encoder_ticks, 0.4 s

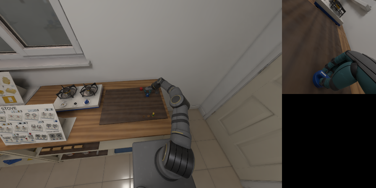R joints 27 82 48 46 -11 51 -78, 639 24 36, 2 3 -100, 45 89 4, 9, tips 13 26 105, 20 48 106, 6 48 106. Torso joints 585. Base. Head -6 49. Camera 18 151 755, 66 -7 -75, -10 -100 0
2356,2982,2590,2568,1927,2630,1165,9,13,26,105,20,48,106,6,48,106,585,0,0,2048,1983,2603

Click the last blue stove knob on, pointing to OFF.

2356,2982,2590,2568,1927,2630,1165,0,15,43,99,18,41,103,5,42,102,585,0,0,2048,1983,2602
